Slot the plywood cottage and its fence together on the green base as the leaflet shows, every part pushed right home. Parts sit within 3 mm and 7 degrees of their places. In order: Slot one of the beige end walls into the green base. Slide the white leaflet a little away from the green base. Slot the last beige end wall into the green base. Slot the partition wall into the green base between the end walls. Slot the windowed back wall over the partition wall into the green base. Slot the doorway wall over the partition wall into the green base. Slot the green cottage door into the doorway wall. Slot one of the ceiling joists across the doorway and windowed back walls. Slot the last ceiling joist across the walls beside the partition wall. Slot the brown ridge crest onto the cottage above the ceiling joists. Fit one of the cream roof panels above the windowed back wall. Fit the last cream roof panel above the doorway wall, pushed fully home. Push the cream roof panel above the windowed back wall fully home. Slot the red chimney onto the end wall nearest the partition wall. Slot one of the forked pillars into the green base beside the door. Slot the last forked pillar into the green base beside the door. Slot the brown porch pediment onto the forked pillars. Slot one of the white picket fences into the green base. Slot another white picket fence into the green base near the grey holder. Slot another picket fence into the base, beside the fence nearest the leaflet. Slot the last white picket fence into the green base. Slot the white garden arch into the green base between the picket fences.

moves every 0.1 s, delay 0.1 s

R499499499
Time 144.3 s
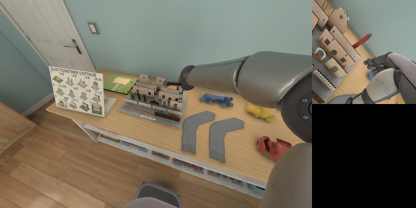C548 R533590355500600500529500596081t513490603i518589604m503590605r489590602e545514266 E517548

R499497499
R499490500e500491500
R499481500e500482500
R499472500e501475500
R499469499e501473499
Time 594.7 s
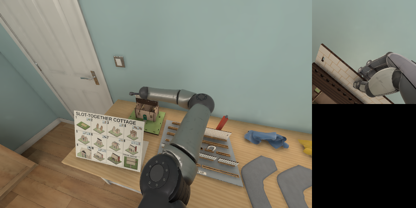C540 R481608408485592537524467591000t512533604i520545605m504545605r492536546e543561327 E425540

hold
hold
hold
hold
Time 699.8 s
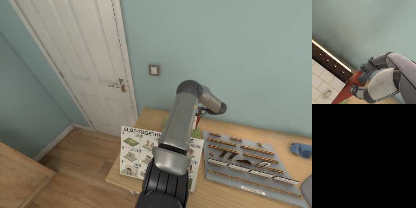C540 R579632384477597509530498595021t513522604i520556605m505556605r492536547e529549330 E425540

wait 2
R499498499
R500496499
R500495500
hold
R499497499
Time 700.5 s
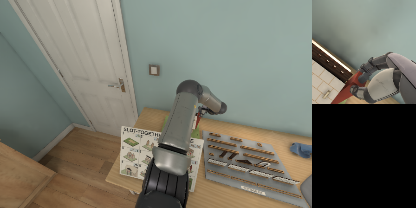C540 R579631383477597509530498595021t513522604i520556605m505556605r492536547e529548330 E425540

hold
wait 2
R498499499500501499500
R495499498500502498500
hold
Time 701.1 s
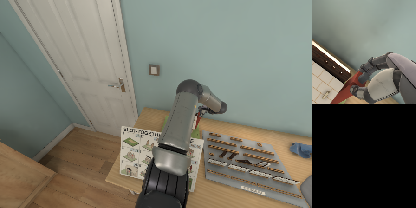C540 R579631383477597509530498595021t513522604i520556605m505556605r492536547e529548330 E425540

R496499498500501498500
hold
R499500500
R499500500
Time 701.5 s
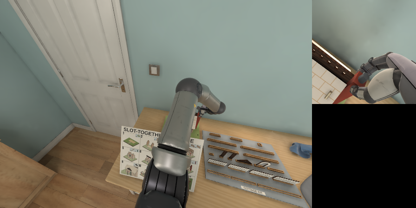C540 R578631383480597510531497595021t512522604i520556605m505556605r492536547e528547329 E425540

R499500500
R499500499
R499501499
R499501500
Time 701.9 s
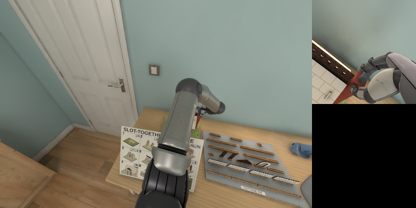C540 R578631383480597510531497595021t512522604i520556605m505556605r492536547e528547330 E425540

R499501500
R499501500
R499502499
hold
R498503499
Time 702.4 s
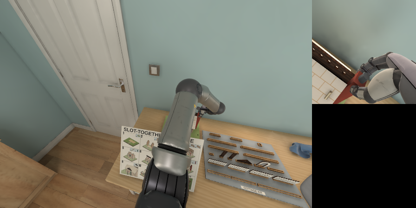C540 R579632384480597510531497595021t512522604i520556605m505556605r492536547e528547330 E425540

R498504499
R498505499
R499499499
hold
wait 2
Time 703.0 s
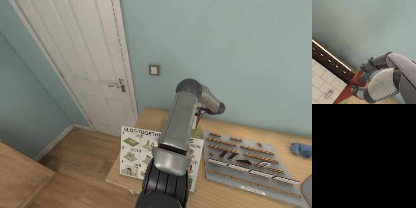C540 R579632384480597510531497595021t512522604i520556605m505556605r492536547e528547330 E425540

hold
hold
R498501499
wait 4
R499502500
R500504500
R501505501
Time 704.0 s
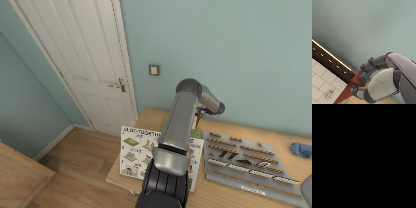C540 R578632384480597510531497595021t512522604i520556605m505556605r492536547e528547330 E425540

R499499500
hold
hold
hold
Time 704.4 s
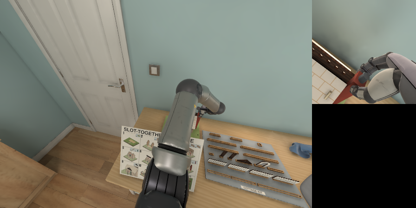C540 R579632384480597510531497595021t513522604i520556605m505556605r492536547e529548330 E425540

hold
hold
R500500500
R500501500
hold
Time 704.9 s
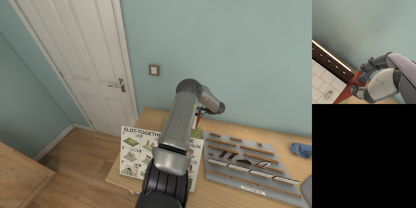C540 R579632384480597510531497595021t513522604i520556605m505556605r492536547e528547330 E425540

hold
R499499500
hold
hold
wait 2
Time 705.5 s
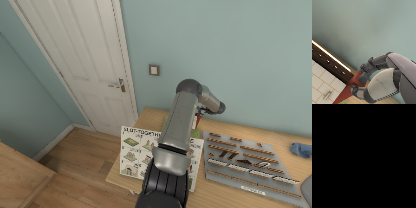C540 R579632384480597510531497595021t513522604i520556605m505556605r492536547e529548330 E425540

R499499499
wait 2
Rt502515496i500493499m499492497
Rt501507498i500497499m500496498
R498501499t500499500i499500500m501500500
Rt500498500i499502500m500502500
Rt500497500i500503500m500503500
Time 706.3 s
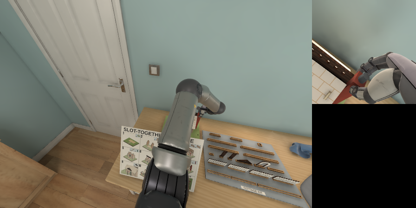C540 R579632384480597510531497595023t513521604i520557605m506557605r492536547e529548330 E425540

Rt500497500i500504500m500504500
Rt500492500i500508500m500508500r500499502
Rr500498505
Rr500498506
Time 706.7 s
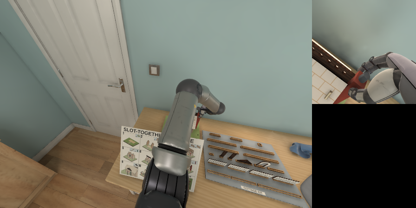C540 R579632384480597510531497595034t513516604i519563605m506563605r492536548e528548330 E425540

Rr500498506
Ri500501500m500501500r500499504
Rr500500503
hold
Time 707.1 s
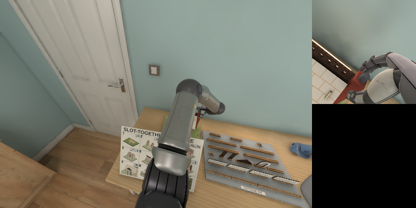C540 R579632384480597510531497595042t513512604i519566605m505566605r492534555e529548330 E425540

Rr500500501
hold
R499495499
R499490499
R499482499
R498477499
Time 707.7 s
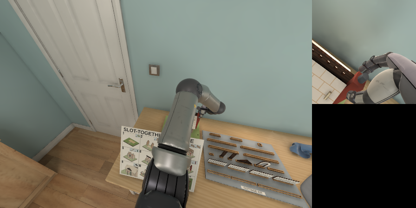C540 R579631384480597510531497595042t513512604i519566605m505566605r492534556e528547329 E425540

R498472498
R499470496
R499471491
R500475483t500501500i500499500m500499500
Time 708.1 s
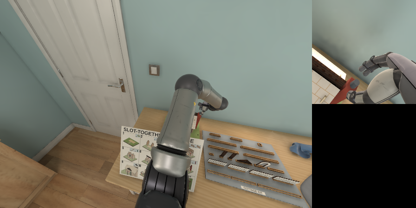C540 R579623383480597510531497595042t513512604i519566605m505566605r492534556e526542328 E425540

R500481478t500509500i500491500m500491500
R501487475t500503500i500499500m500499500
R500493480t500509499i500496499m500496499r500500499
Rt500503500i500495500m500495500r499500500
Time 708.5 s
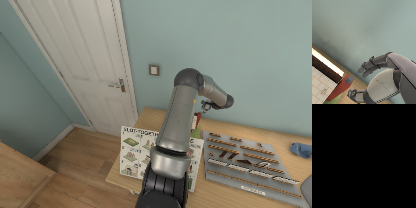C540 R579616377480597510531497595032t513517604i519561605m505561605r492534556e525536325 E425540

R499499495i500495500m500495500r499500500
Rt500502501m500496501r500500501
Rt500503500i500497500m500496500
Rt500504500
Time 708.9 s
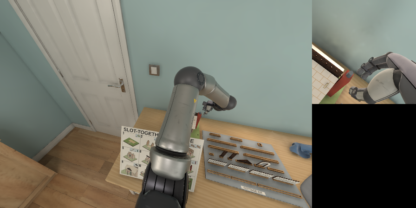C540 R579615374480597510531497595025t513520604i519557605m505558605r491534555e525535324 E425540

Rt500504499i500497499m500497499r500500499
Rt500502500i500499500m500499500r500500499 B499500500
Rt500505499i500497499m500497499 B490502500
Rt500498500i500502500m500501500 B475506500
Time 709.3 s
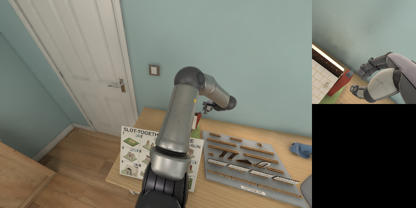C540 R580615374480597510531497595018t513524604i519554605m505554605r492534555e525535324 E425540

Rt500504499i500498499m500498499 B460509500
Rt500498501i500501501m500501501 B451511500
B450511501
B457510501
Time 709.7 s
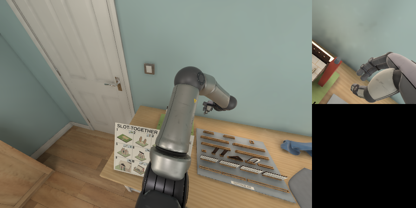C540 R580615374480597510531497595015t513526604i520554605m505553604r492534555e525535324 E425540

Rm500501500 B470507500
B486503500
hold
hold
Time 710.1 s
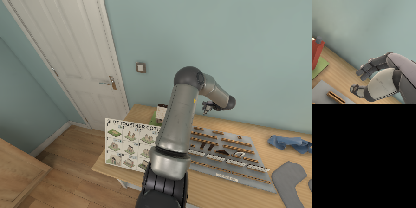C540 R578615375479597510531497595019t513524605i520555606m505555605r492534555e522535325 E425540

hold
hold
hold
hold
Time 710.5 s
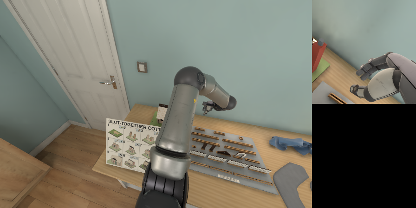C540 R580615374480597510531497595019t513524605i520555606m505555605r492534555e525535324 E425540

hold
hold
hold
hold
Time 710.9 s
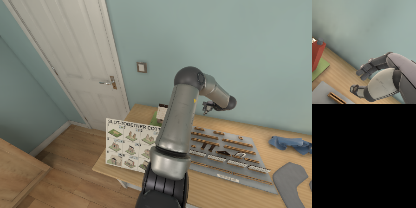C540 R580615374480597510531497595019t513524605i520555606m505555605r492534555e525535324 E425540

R499499492500500499500
R499499485499500498500
R499501476498500494500
R499502471497499491500
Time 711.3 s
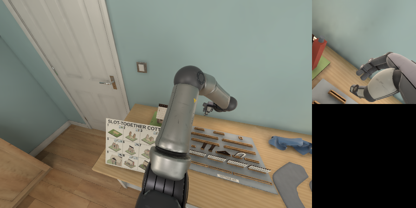C540 R580615371481598509531497595019t513524605i520555606m505555605r492534555e524534324 E425540

R498506466495499486500
R497510463494499483500
R496513462493499480500
R496516463492499479500
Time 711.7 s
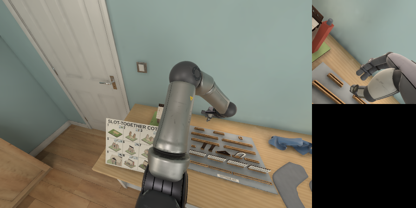C540 R580618360498600504530497595019t513524605i520555606m505555605r492534555e520530322 E425540

R496519466492499478500
R495522469492499478500
R495526472492499478500e476521519
R495530474492499478500e476530523
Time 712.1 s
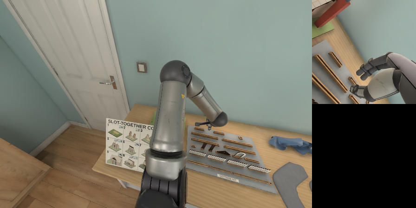C540 R580625349523597495528498596019t513524605i520555606m505555605r492534555e513530324 E425540

R495534477493499479500e479537524
R496536481494499481500
R497534486495499484500
R498530490496500488500
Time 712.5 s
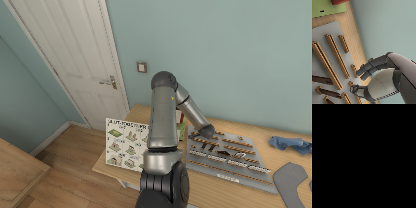C540 R579636341546588488527499596019t513524605i520555606m505555605r492534555e506541331 E425540

R499524494497500492500
R499519497498500495500
R499511499
R499505499
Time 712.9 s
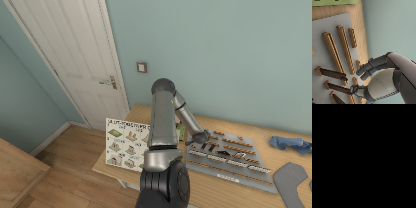C540 R579645339554583485526500596019t513524605i520555606m505555605r492534555e506549335 E425540

hold
hold
hold
R499507500
R499514501501500499500
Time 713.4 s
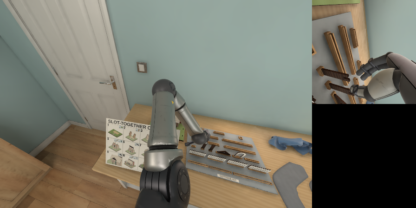C540 R579646339554583485526500596019t513524605i520555606m505555605r492534555e507551335 E425540

R499520501
R499521501t500505500i500495500m500496500e507517505
R499518499t500506500i500494500m500495500
R499513499t500506500i500494500m500495500
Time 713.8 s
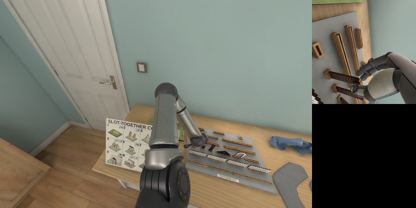C540 R579652340555582485526499596015t513525605i520553606m505553605r492534555e509555336 E425540

R499508499t500506500i500494500m500495500
Rt500505500i500494500m500495500
Rt500505500i500494500m500495500
Rt500506500m500494500
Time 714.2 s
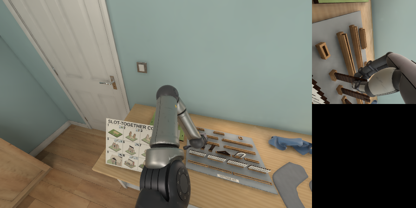C540 R579656340555582485527499596003t513532605i520546606m506547606r492534555e511558337 E425540

Rt500504498m500499499
Rt501510496i499495498m499497498r500500499
Rt502515493i498492496m499495496r500500497
Rt502516493m499494496
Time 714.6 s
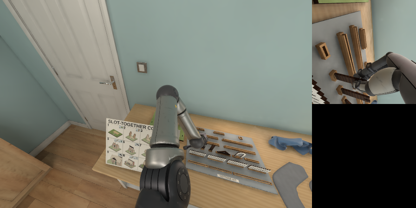C540 R579656340555582486526499596000t513533605i520545606m505546605r492534555e511558337 E425540

Rt502515494i498492496
Rr500500498
R499495499t502514495r500500498
R499489499m500494498r500500498
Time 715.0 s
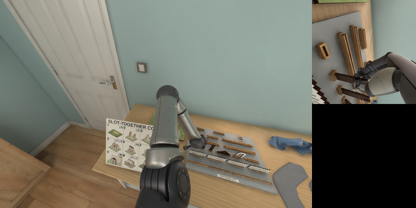C540 R579656340555582486526499596000t513533604i520545606m505546604r492534552e511558337 E425540

R498481500500497500500
R496475501500491500500r500501498
R493474502500485500500
R488477504500481500500
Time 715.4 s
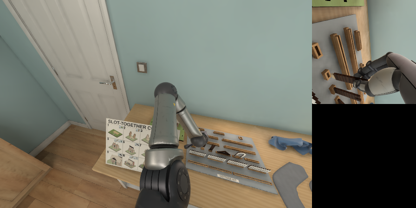C540 R578649340556582489521499598000t513533604i520545605m505546605r492534549e509555336 E425540

R484481507500478500500m499494497r500501498e491493498
R480485509500476500500
R479488511500476500500
R477490512500476500500
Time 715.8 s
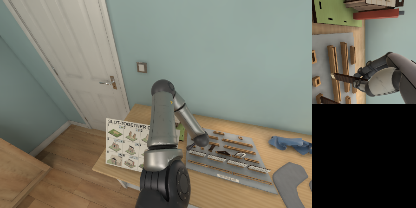C540 R573643343557582503495500600000t513533604i520545605m505546605r492535547e506551335 E425540

R476492513500476500500
R474493513500475500500e494498499
R473494514500475500500e492499500
R472495515500475500500
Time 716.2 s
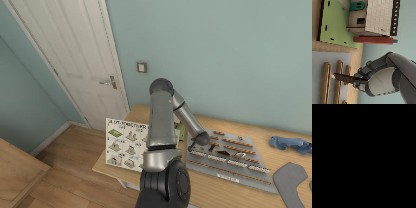C540 R565640348553582519466500594000t513533604i520545605m505546605r492535547e504549335 E425540

R471496516500476501500
R471497516500476501500
R470498517500476501500
R469499518501475500500e495499499
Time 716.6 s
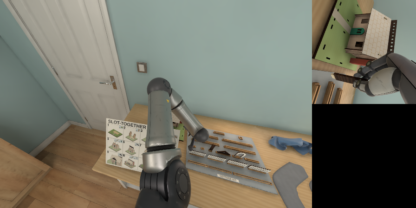C540 R555639355545583534440500580000t513533604i520545605m505546605r492535547e502549335 E425540

R467500518501476500500e493499499
R466500519500476500500e492500499
R464501520500476500500e492500499
R463502522500475500500e493500499
